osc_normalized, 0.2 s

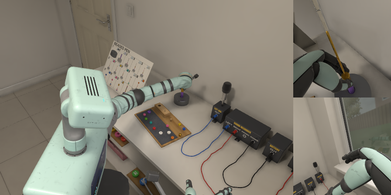R 435 -111 437, 36 82 -44, 93 -30 21, 81, tips 13 -10 103, 18 89 104, 3 90 105. L 412 776 106, 34 33 -88, 69 -72 0, 15, tips 13 -23 104, 20 -49 105, 5 -51 105. Base. Camera 318 -457 981, -8 78 -62, 99 10 0

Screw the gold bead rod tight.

[-0.006, 0.002, 0.002, 0.000, 0.000, 0.000, -1.00, 0.000, 0.000, 0.000, 0.000, 0.000, 0.000, 0.000, 0.000, 0.000, -0.004, 0.004, -0.008, -0.012, 0.000, -0.617, 1.00, 0.005, -0.051, -0.011, -0.005, -0.004, -0.004, -0.003, 0.041, -0.009, 0.000, 0.000, 0.000]
